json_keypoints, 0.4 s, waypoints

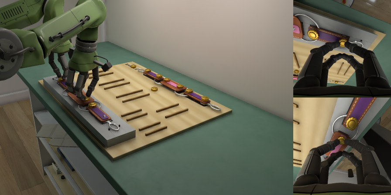R 305 -29 71, -9 18 -98, -88 -47 0, 10, tips 18 -13 145, 18 13 146, -18 5 145, -18 -5 145. L 329 161 70, 11 3 -99, -27 96 0, 10, tips 18 13 146, 18 -13 146, -18 -5 145, -18 5 145. Base. Camera -7 -791 442, 54 72 -43, 81 -59 2
{"right": {"points": [316.8, -50.9, 188.6, 318.6, -22.1, 71.2, 292.3, -36.1, 71.1], "thumb": [18.1, -12.6, 145.2], "index": [18.4, 13.2, 145.7], "middle": [-18.4, 5.2, 145.3], "ring": [-18.4, -5.3, 145.3]}, "left": {"points": [316.0, 157.5, 189.1, 325.3, 175.7, 69.9, 333.2, 147.2, 69.8], "thumb": [18.4, 12.9, 145.5], "index": [18.4, -12.7, 145.8], "middle": [-18.4, -5.3, 145.3], "ring": [-18.4, 5.4, 145.3]}, "base": [0.0, 0.0, 0.000]}

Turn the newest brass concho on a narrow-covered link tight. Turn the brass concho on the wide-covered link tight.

{"right": {"points": [308.6, -50.8, 187.3, 328.0, -32.1, 69.9, 309.9, -23.6, 69.9], "thumb": [18.1, 1.3, 138.7], "index": [18.4, -10.0, 134.2], "middle": [-18.4, -16.8, 132.8], "ring": [-18.4, 16.7, 132.8]}, "left": {"points": [315.1, 156.7, 187.8, 332.7, 155.8, 68.6, 320.4, 140.0, 68.6], "thumb": [18.4, -2.7, 138.5], "index": [18.4, 10.2, 134.4], "middle": [-18.4, 17.3, 132.6], "ring": [-18.4, -16.8, 132.6]}, "base": [0.0, -0.3, 0.000]}
